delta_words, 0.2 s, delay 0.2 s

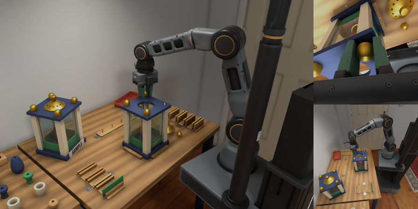R -38 516 1050, 0 100 -1, 84 0 55, 25. Base. Camera 1516, 1 48 88, 100 -2 0

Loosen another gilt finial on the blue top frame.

R left 1 away 1 tipleft 1 open 15 B500500500
